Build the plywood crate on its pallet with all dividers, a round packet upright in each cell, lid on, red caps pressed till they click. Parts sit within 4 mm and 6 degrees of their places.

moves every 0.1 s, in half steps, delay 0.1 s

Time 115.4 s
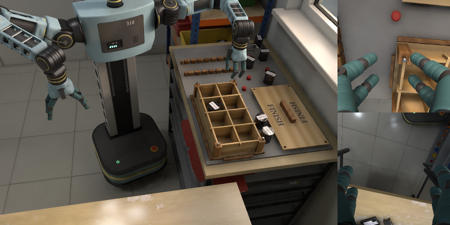C547 R412695437500600500590500543112t519434631i519566631m481566631r481434631e348627478 L581713520500600499527500404046t519531631i519469631m481469631r481531631e564661593

L581508586500452498500
L580510588502450498500
L578510590502450498500
L578510590502450498500
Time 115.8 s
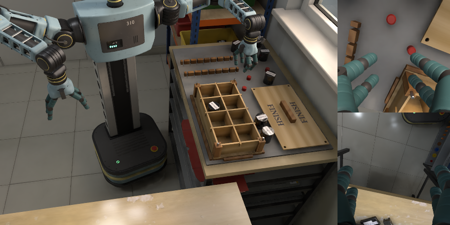C547 R412695437500600500590500543112t519434631i519566631m481566631r481434631e348627478 L595715534500600500553500415046t519531631i519469631m481469631r481531631e559659601

L576508592500452498500
L576508594500452498500
L573508595500452498500
L573510595502450498500
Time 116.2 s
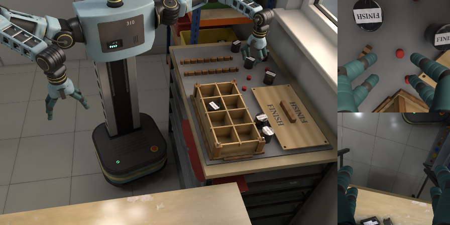C547 R412695437500600500590500543112t519434631i519566631m481566631r481434631e348627478 L608717549500600499575500433046t519531631i519469631m481469631r481531631e556658604

L571510597502450498500e500506502
L571508597500452498500
L569508599500452498500
L567510598500452498500
